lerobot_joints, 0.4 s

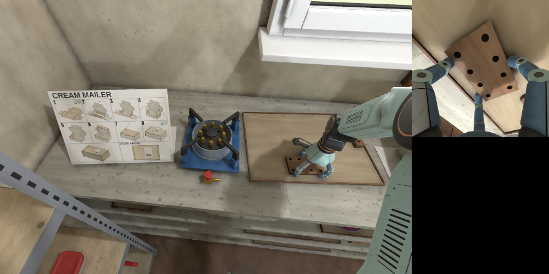R joints 3 44 96 1 34 39, 515 -26 843, -1 0 -100, 74 -67 -1, 101, tips 0 -60 147, 54 30 146, -49 23 147. Torso joints 302. Base. Camera 39 234 1545, 56 20 -81, 33 -94 0
{"j1.pos": 2.9, "j2.pos": 44.2, "j3.pos": 96.2, "j4.pos": 0.8, "j5.pos": 34.1, "j6.pos": 38.7, "grip.pos": 71, "thumb_x.pos": 0.0, "thumb_y.pos": -59.7, "thumb_z.pos": 146.9, "index_x.pos": 54.2, "index_y.pos": 29.5, "index_z.pos": 146.3, "middle_x.pos": -48.5, "middle_y.pos": 23.0, "middle_z.pos": 146.6, "t1.pos": 301.9, "forward.pos": 0.0, "left.pos": 0.0, "turn_left.pos": 0.0}

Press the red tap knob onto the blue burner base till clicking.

{"j1.pos": 1.1, "j2.pos": 48.9, "j3.pos": 85.3, "j4.pos": 0.3, "j5.pos": 39.7, "j6.pos": 45.0, "grip.pos": 62, "thumb_x.pos": 0.0, "thumb_y.pos": -59.1, "thumb_z.pos": 146.9, "index_x.pos": 49.9, "index_y.pos": 28.6, "index_z.pos": 146.7, "middle_x.pos": -48.2, "middle_y.pos": 27.6, "middle_z.pos": 146.6, "t1.pos": 302.0, "forward.pos": 0.0, "left.pos": 0.0, "turn_left.pos": 0.0}
